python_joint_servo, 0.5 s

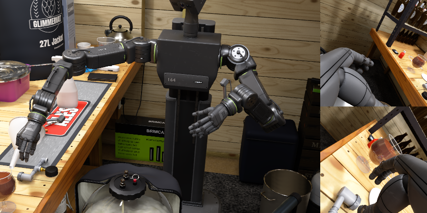R joints 87 58 -97 62 75 -32 11, 678 -486 944, 20 -17 -96, 98 1 20, 46, tips 12 10 104, 20 69 105, 5 69 105, -9 34 56, -18 33 50. L joints 45 31 -24 106 -112 63 -115, 572 69 1090, -4 -90 -43, -100 1 6, 81, tips 13 10 103, 18 -89 104, 3 -89 105, -11 -90 102, -24 -88 86. Torso joints 700. Camera 1878 141 1762, -89 -13 -43, -16 99 3
right.servo_j([1.515, 1.019, -1.699, 1.078, 1.311, -0.567, 0.192])
right.gripper.move(0.046)
right.move_thumb(0.012, 0.010, 0.104)
right.move_index(0.020, 0.069, 0.105)
right.move_middle(0.005, 0.069, 0.105)
right.move_ring(-0.009, 0.034, 0.056)
right.move_little(-0.018, 0.033, 0.050)
left.servo_j([0.783, 0.549, -0.416, 1.842, -1.946, 1.107, -2.011])
left.gripper.move(0.081)
left.move_thumb(0.013, 0.010, 0.103)
left.move_index(0.018, -0.089, 0.104)
left.move_middle(0.003, -0.089, 0.105)
left.move_ring(-0.011, -0.090, 0.102)
left.move_little(-0.024, -0.088, 0.086)
torso.move(0.700)

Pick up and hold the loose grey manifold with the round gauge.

right.servo_j([1.392, 0.905, -1.671, 0.865, 1.402, -0.453, 0.073])
right.move_ring(-0.009, 0.034, 0.055)
